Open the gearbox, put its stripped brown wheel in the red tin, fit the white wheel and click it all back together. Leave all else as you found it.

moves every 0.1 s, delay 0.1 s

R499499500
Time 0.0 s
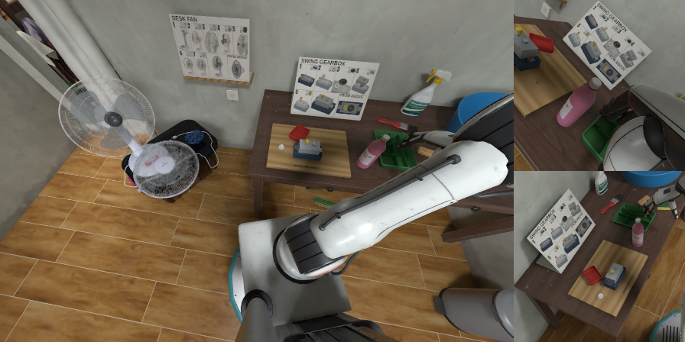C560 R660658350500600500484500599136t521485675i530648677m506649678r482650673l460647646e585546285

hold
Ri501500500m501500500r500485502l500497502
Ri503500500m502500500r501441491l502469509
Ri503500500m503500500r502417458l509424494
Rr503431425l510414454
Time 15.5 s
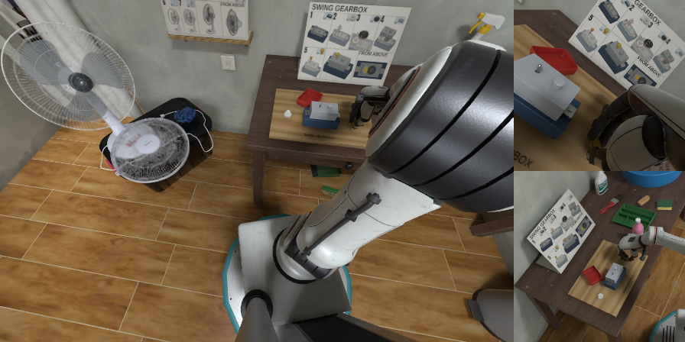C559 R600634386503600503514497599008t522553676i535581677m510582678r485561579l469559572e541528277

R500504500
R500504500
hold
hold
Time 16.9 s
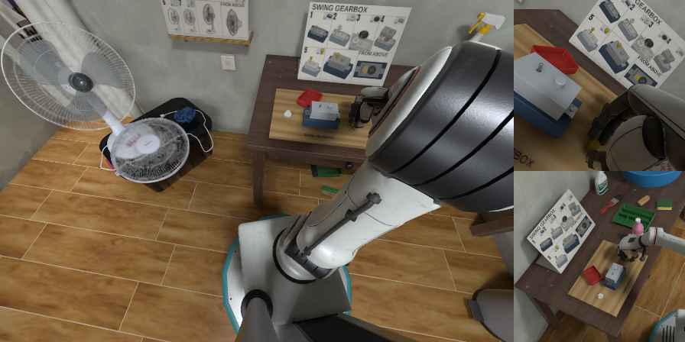C559 R600634386503600503514497599019t522547676i535587678m510588678r485560581l469559573e541528277

R489463503499500501500t500482500i499517500m500515500r500498507l500499505
R479463506t500484500i500516500m500514500r500499506l500500504
R469468508499500501500i500510500r500501505l501500502
R461474510r500500503l501500502
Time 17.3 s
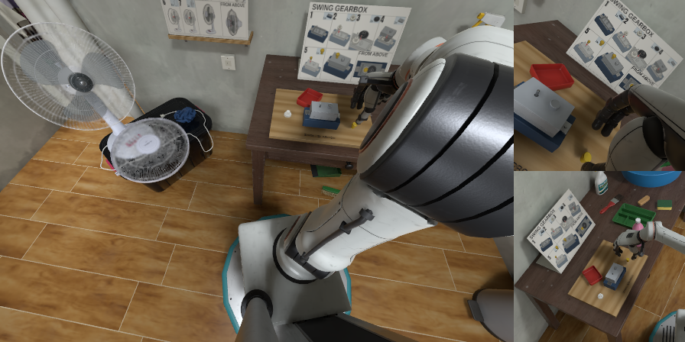C559 R595620388502600502514497599062t521525676i534609678m509608678r486557590l469556581e537528272

R459480511499500501500r500500503l501500502
R458486512499500501500l500500502
R460492512499500502500
R467500509l501499501
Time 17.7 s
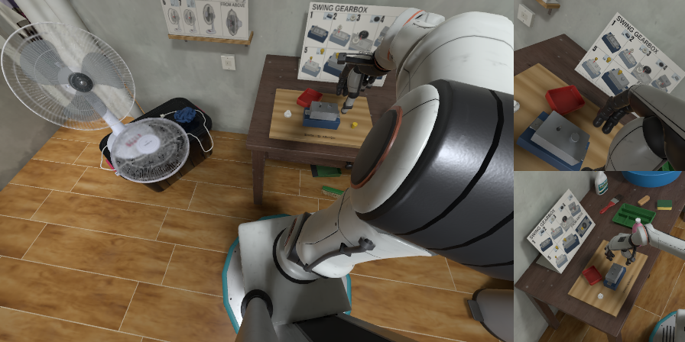C559 R578611392501600501515499599072t521520676i534613678m509613678r486557594l469556583e534528266

R478506506
R489506502
hold
hold
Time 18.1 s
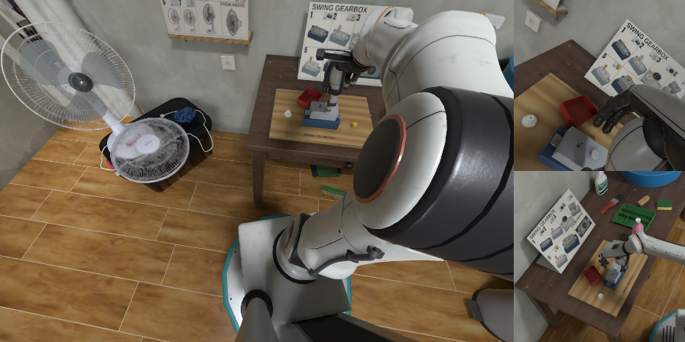C559 R567612395501600500515500599072t521520676i534613678m509613678r486557594l470555584e535528266

hold
R501508500
R501516500
R500520500
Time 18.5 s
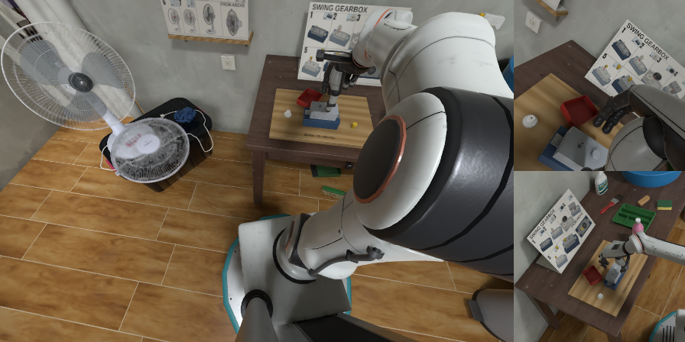C559 R567614395500600500515500599072t521520676i534613678m509613678r486557594l470555584e535528266

R500519500
R500516500500500500500
R500511499
R500505499
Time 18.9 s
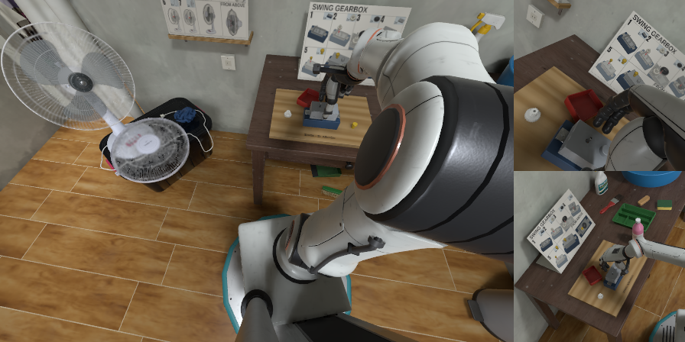C559 R567622395500600500515500599072t521520676i534613678m509613678r486557594l470555584e536528268

hold
R500499500
hold
Rt500503500i500497500m500498500
Rt500505500i500495500m500495500
R500499500500501500500
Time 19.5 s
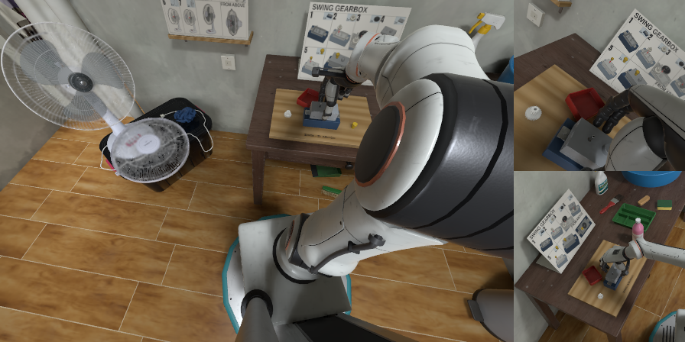C559 R567623395500600500515500599071t521521676i534613678m509613678r486557594l470555584e536528269

Rt500504500i500495500m500495500
R500500500500500500500t500503500i500495500m500496500
R500500499t500503500m500496500
Rt500503500i500496500m500496500
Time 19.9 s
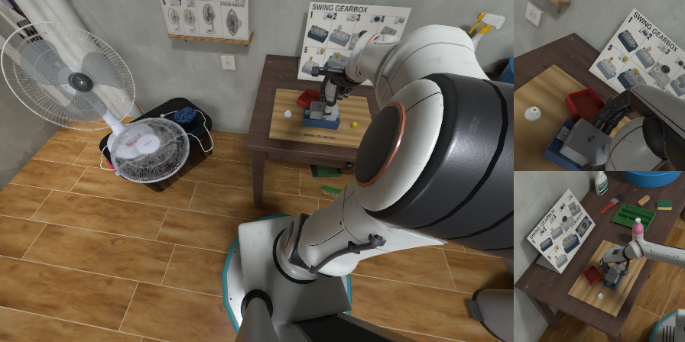C559 R567623396500600500515500599059t521526676i534606678m509606678r486557594l470555584e536528269

Rt500504500i500501500m500501500
hold
Rt500505499i499497499m500497499
Rt501519496i498488498m500488497r500501496l500501497
Rt503533491i498480496m499481494r500500496l501500496
Rt503538489i498479496m499479494r500500496l501501496
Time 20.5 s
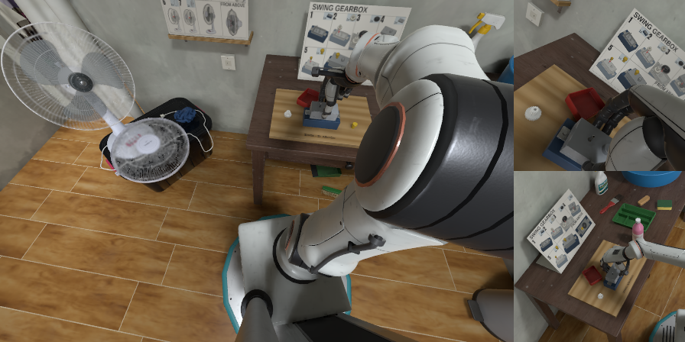C559 R567623395500600500515500599054t521530676i534605678m509605678r486557593l470556584e536528269

Rt503538489i498479496r500500496l501501496
R501496499r500500496
R501493499r500501496l500501497
R501490500i498479495r500501496l500501497
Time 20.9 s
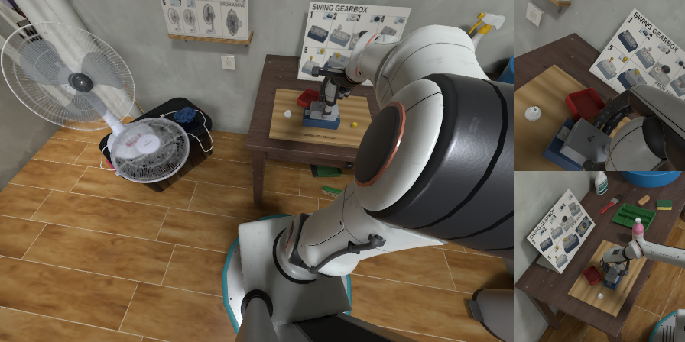C559 R567623395500600500515500599052t521531676i534604678m509604678r486557587l470557578e536528269

R500488500
R500481500r499501496l500501497
R501473500
R506472503
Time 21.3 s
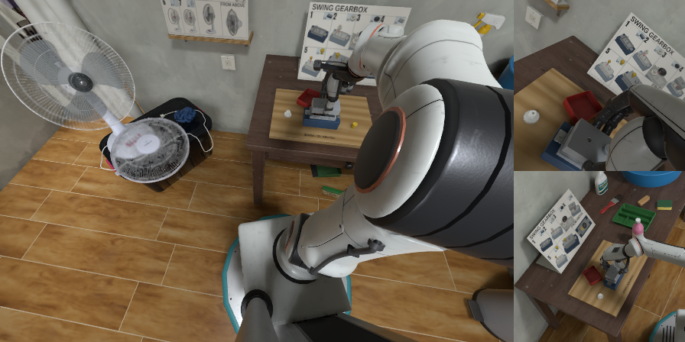C559 R567618395500600500515500599052t521531676i534603678m509604678r486558583l470558575e535528267

R513477508r500502498l500501498
R525491516
R534506522
R537519525
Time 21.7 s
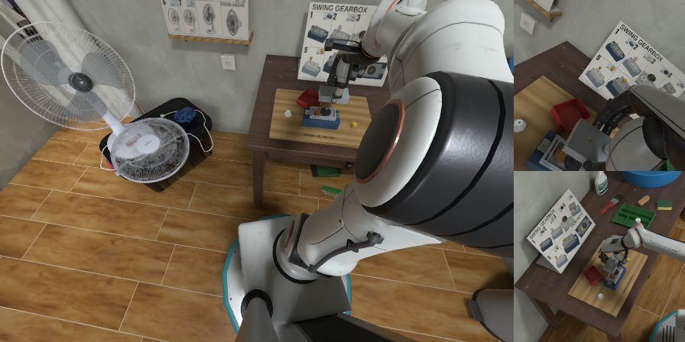C559 R574608399500600500515500599052t521531676i534603678m509604678r486560580l469560572e537528271

R537526524
R533533521
R528536518
R521539513
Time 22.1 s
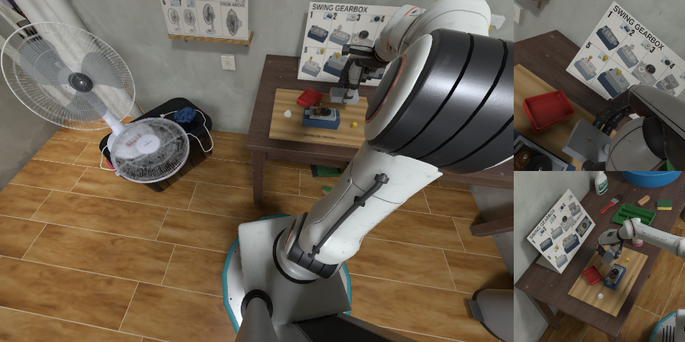C559 R589619410499600499515501599052t521531676i534603678m509604678r486560580l469560572e545530287

R512538508
R505529503
R501517500
R500506499
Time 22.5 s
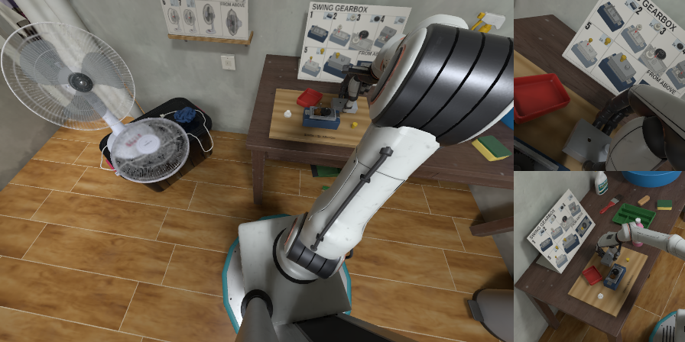C559 R595635414499600499515501599052t521531676i534603678m509604678r486560580l469560572e550533296

R500502499
R500500499501500500500
hold
hold
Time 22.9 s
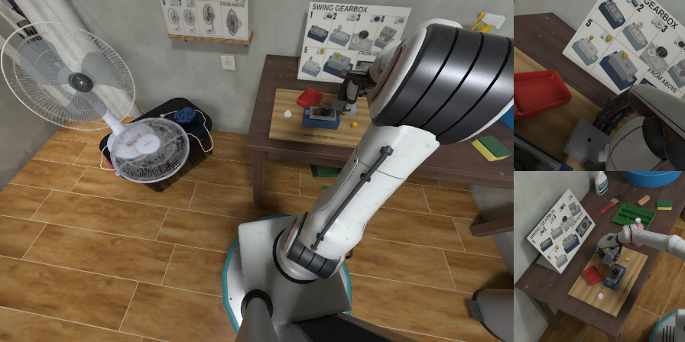C559 R595636414499600500515500599052t521531676i534603678m509604678r486560580l469560572e550533296

Rt502530493i499485497m499485496r500501499
Rt501510498i500495499m500495499
Rt500499500i500501500m500501500r500499500
Rt500499500i500501500m500501500r500499500
Rt500499500i500502500m500502500
R499498499t500498500i500502500m500502500
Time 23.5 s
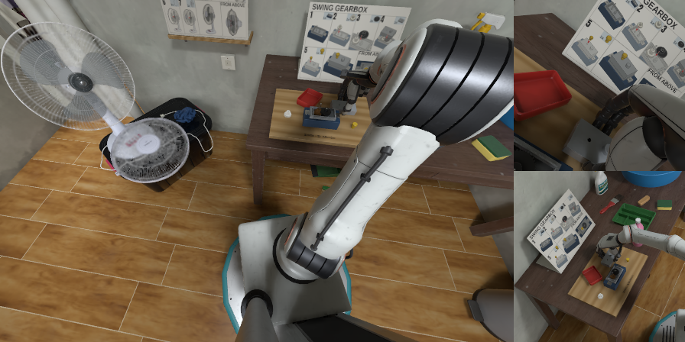C559 R595636414499600500515500599056t521528676i534605678m509606678r486560580l469560572e550533296

R499491499t500494500i500505500m500505500r500500502l500499502
R499482499t500493500i500506500m500506500r500499505
R497470498t500495500i500504500m500504500l501497507
R493462494i500501500m500501500r500498509l501498504
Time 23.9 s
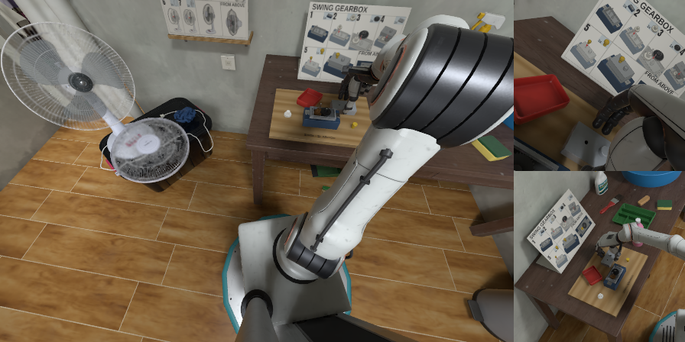C559 R595631414499600501515500599068t521522676i534611678m509611678r486559583l469559574e550532295

R485462488l501498507
R477467482r500499506l501499506
R470474477l501499506
R466479474r499500503l500500503
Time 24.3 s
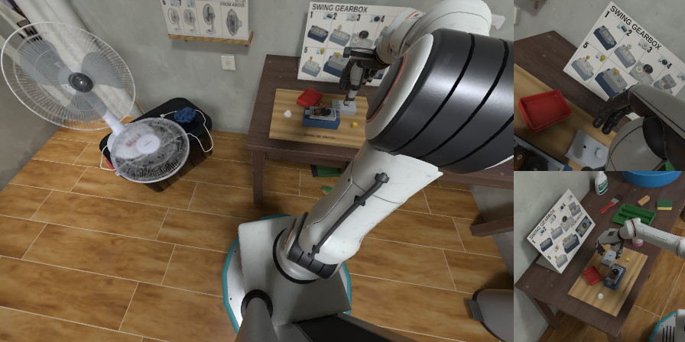C559 R587616408500600501515499599069t521521676i534611678m509612678r486557591l470556583e544529285

R465485473l500500501
R466491475498499500500t500501500
R474500481
R482507487
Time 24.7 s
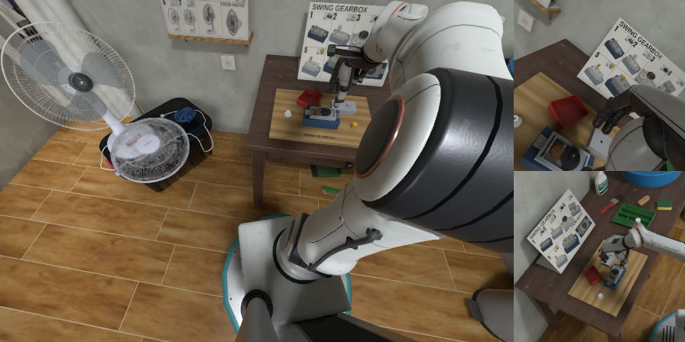C559 R573611397501600501515499599069t521521676i534611678m509612678r486557594l469556585e536528270

R491507493
hold
hold
hold
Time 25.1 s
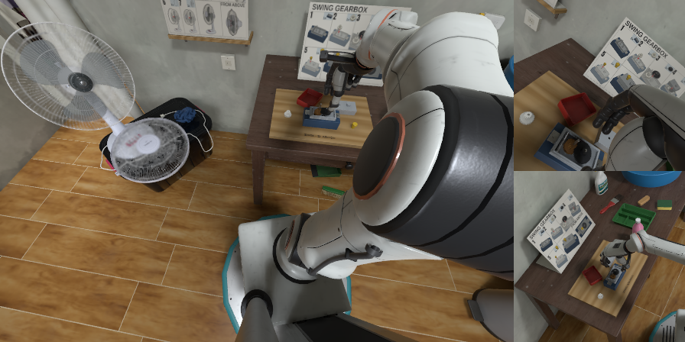C559 R570613395500600500515500599068t521522676i534611678m509612678r485557594l469556585e535528266

R500502499t500505500i500494500m500494500
R500506499t500511500i500489500m500489500
R500509500t500511500i500488500m500488500
R500509500t500510500i500488500m500488500
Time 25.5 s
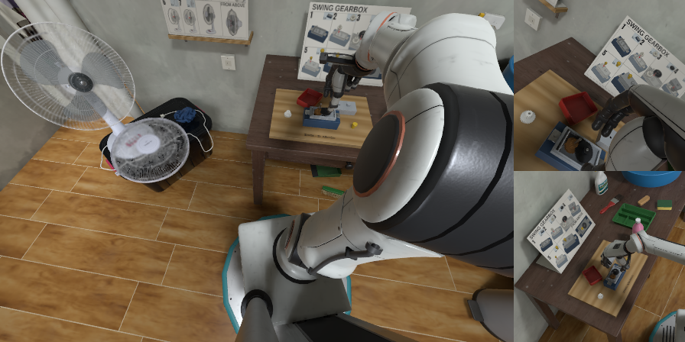C559 R570615394500600500515500599053t521529676i534603678m509603678r485557594l469556585e535528266

R500510500t500509500i500488500m500488500
R499511499t500509500i500490500m500493500
R499510499t500509500i500495500m500494500
R500508500t500502499i499498499m500497499
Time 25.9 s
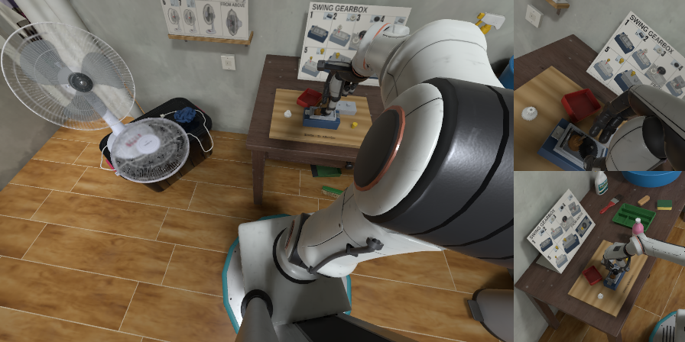C559 R569619394500600499515501599028t521540677i534589678m509591678r485557594l469556585e535528268

R500506500t501513496i498492498m500490497r500501497l501500497
R500505499t500502500i500499500m500499500r501500500l501500500
R500503499t501506499i500498500m500497499r500500499l501500499
R500503500t499494502i501504501m500504501r500500502l500500502
